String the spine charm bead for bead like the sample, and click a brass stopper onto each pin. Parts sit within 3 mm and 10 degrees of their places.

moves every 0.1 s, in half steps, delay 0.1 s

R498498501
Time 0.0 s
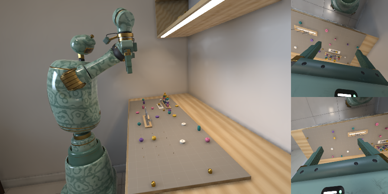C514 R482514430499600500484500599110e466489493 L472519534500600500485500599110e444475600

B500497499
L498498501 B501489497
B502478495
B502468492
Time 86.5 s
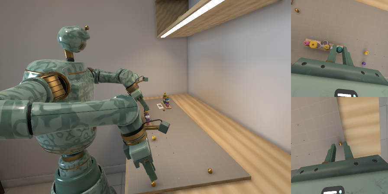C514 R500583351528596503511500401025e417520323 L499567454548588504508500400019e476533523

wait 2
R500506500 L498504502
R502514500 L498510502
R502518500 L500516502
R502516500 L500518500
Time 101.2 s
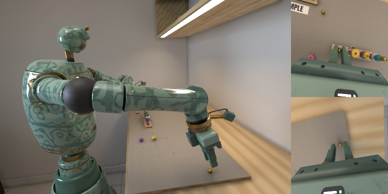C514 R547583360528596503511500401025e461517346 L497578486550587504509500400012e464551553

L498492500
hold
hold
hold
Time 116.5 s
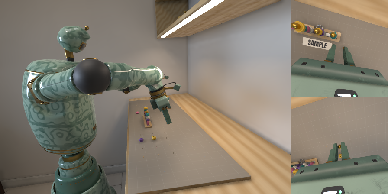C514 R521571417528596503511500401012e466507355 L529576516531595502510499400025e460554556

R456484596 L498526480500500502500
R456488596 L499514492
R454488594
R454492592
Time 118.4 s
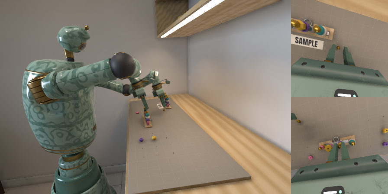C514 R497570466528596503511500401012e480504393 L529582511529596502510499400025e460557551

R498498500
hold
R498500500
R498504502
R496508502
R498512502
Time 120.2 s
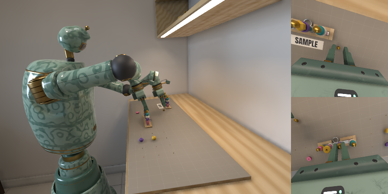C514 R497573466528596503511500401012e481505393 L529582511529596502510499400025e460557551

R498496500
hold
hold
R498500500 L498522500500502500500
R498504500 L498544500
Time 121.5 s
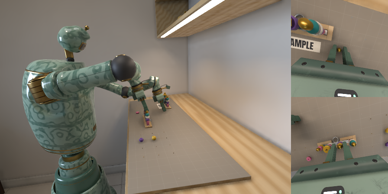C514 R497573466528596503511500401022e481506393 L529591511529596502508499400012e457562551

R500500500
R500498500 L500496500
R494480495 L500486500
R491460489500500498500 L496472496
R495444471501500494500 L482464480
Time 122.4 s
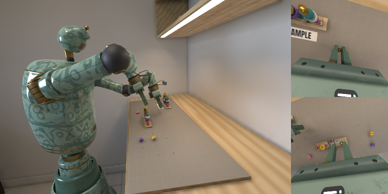C514 R498559455534594504511500401022e477497383 L521581502530595502508499400012e460558551

R529480419501502490500 L443454436
R531488417501502490500 L443454434
R531496417499500490500 L441454431e536430486
R533504417499500490500 L441458431e534428480
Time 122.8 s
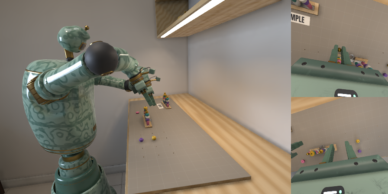C514 R504556438542591505510501401035e470497365 L509572488529596502509499400012e466549549

R533508421501500490500 L443464434
R522514444501500492500 L455478449
R514514467 L471492467500500500500
R505510488498500498500 L485498486
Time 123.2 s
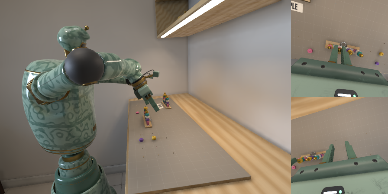C514 R510558424547588506511501401035e463500352 L499566476529596502509500400012e472536544

hold
hold
hold
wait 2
R500498502
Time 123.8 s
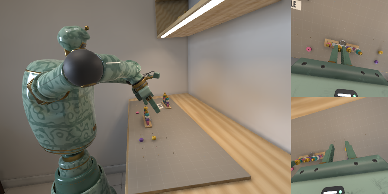C514 R510559423548588505511500401035e462501351 L498566475529596502509500400012e472535543

hold
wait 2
L498506500
L496510500
L498514500
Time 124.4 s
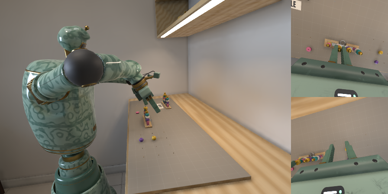C514 R511559423548588505511500401035e462501351 L498567475529596502509500400012e472536543

L498516500
L498518500
L498520500
L500520500
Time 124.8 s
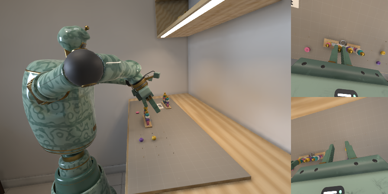C514 R510559423548588505511500401035e462501351 L497569475529596502509499400012e472538543

L500524500
hold
hold
L500510500
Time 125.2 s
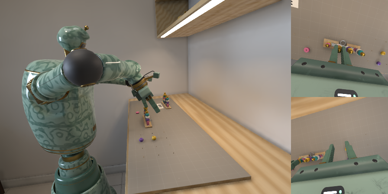C514 R510559423548588505511500401035e462501351 L497570475530595502509499400012e471539543

R502500500 L500502500
L500496500
L500492500e500498498
L498490500e500500498
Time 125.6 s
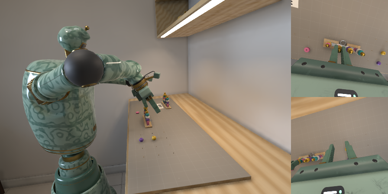C514 R511559423547588505511500401035e462501351 L497570475529596502509500400012e472538543

hold
L500498500
hold
L498498500
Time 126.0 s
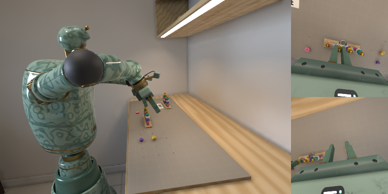C514 R511559423548588505511500401035e462501351 L497569475529596502509500400012e472538543

L498486500
L500476500
L500480500
hold
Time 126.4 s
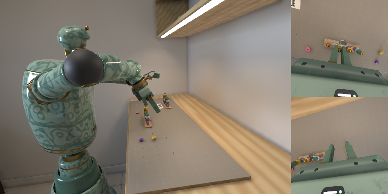C514 R511559423548588505511500401035e462501351 L497566475529596502509500400012e472536543

L498508500
L498516500
L498518502
L500516502500500500510
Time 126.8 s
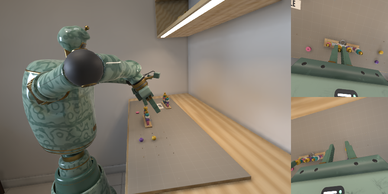C514 R511559423548588505511500401035e462501351 L497567475529596502509500400012e472536543

L500510500
hold
hold
L498498500500500504500
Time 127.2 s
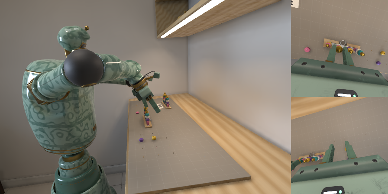C514 R511559423548588505511500401035e462501351 L497569475529596502509500400022e472538543

L496492500498500516500
L494484499497500530500
L494480499496500538500
L494482499496500538500
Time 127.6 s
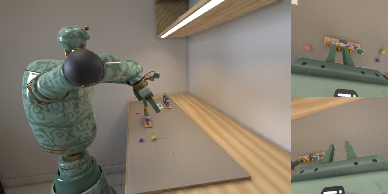C514 R511559423548588505511500401035e462501351 L497568475518598501509500400022e472535542

L496488500497500524500
hold
hold
L498498500500500500478
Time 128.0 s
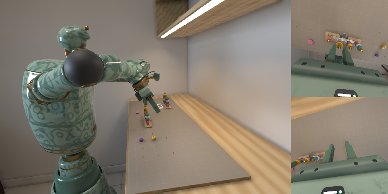C514 R511559423548588505511500401035e462501351 L496566475500600499509499400022e474531541

hold
hold
hold
L498500502
L498508502
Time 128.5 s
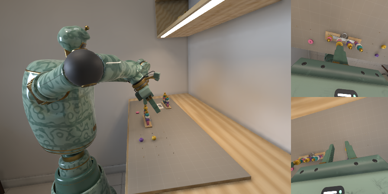C514 R511559423548588505511500401035e462501351 L496565475500600500509500400000e474531541

L500516500e496520498
L500518500e496522496
L498518500e498520498
Re500494502 L498524500
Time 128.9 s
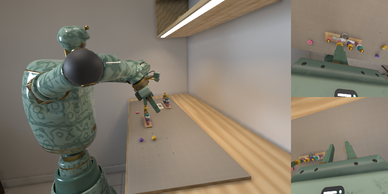C514 R510559423548588505511500401035e462501351 L496567475500600499509499400000e473533541

L500528500
L500528500
hold
L500516500
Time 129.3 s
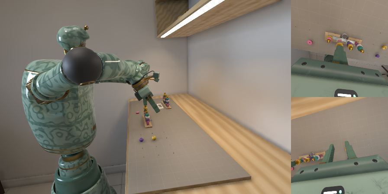C514 R510559423548588505511500401035e462500352 L496567475501600499509499400000e473534541

L500506500
L500498500
L498492500500500500521
L498492500
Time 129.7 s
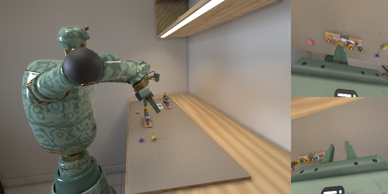C514 R511559423547588505511500401035e462501351 L496567475500600500509500400000e473533541

hold
hold
L500500500
L504510500
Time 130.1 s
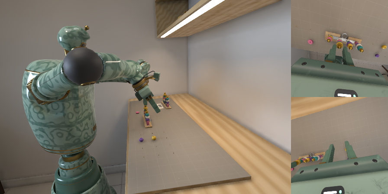C514 R511559423548588505511500401035e462500351 L496566475500600500509499400021e473532541

L506520501
L504520500
L500512500
L498506500
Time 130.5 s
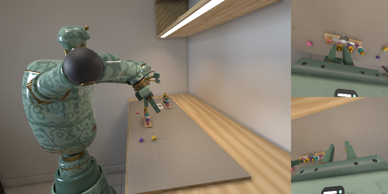C514 R511559423548588505511500401035e462500351 L497570475500600500509500400021e473535541

hold
hold
L500500500500500500479
hold
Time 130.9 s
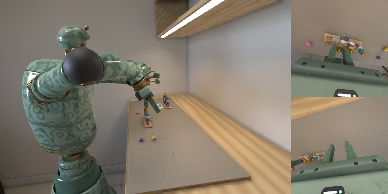C514 R511559423548588505511500401035e462500351 L497570475500600499509499400020e473536541

hold
hold
L498498500
L498496500
L500492500
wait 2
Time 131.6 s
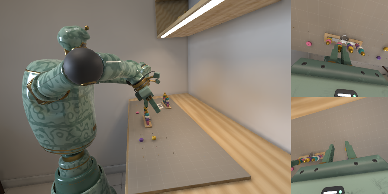C514 R511559423548588505511500401035e462500351 L497570475500600500509500400011e473535541

L498498500
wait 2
L498502500
L498506500500500500510
hold
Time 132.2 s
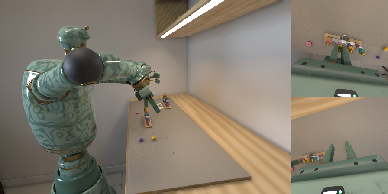C514 R511559423548588505511500401035e462500351 L497570475500600500509500400011e473535541

hold
hold
L500496502
L500480504500500498500
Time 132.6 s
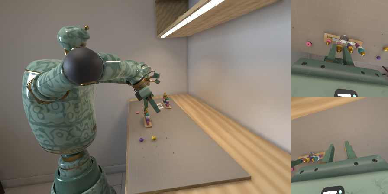C514 R511559423548588505511500401035e462500351 L497570475500600500509500400021e473536541

L501460510501500494500
L503446528501500486500
L507440549502500480513e491466545
L509448567503500476500
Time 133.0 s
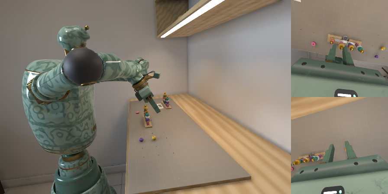C514 R511559423548588505511500401035e462500351 L498562479507600500509500400024e473530544

L512462578503500476500
L513476586503500476500
L513488588503500476500
L511496588503500476500e453536565
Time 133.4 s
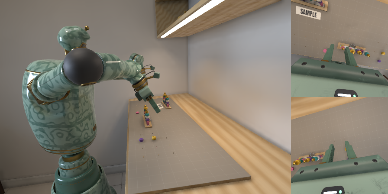C514 R511559423548588505511500401035e462501351 L501554496525597501509499400034e468527558

L513502588503498476500
L513510586503498476500
L511518582503500476500
L508520559502500482500
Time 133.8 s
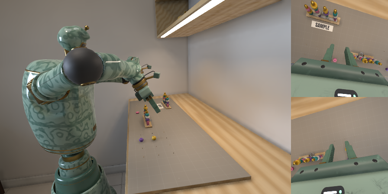C514 R511559423548588505511500401035e462500351 L503556514542591503509499400034e457536571

L504518535503500488500
L503510512
hold
L500500500
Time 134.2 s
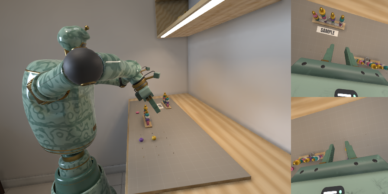C514 R511559423548588505511500401035e462500351 L505559521548587504509499400034e449544576

hold
L498500500
hold
hold
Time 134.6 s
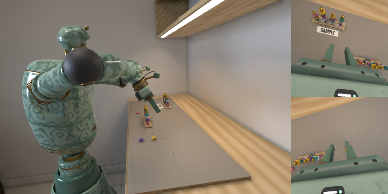C514 R511559423548588505511500401035e462500351 L505559521548588504509499400034e449544576

hold
hold
hold
hold
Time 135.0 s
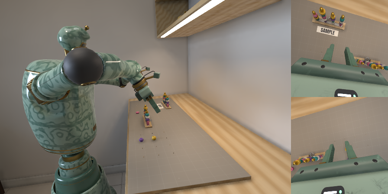C514 R511559423548588505511500401035e462500351 L505559521548588504509499400034e449544576

done
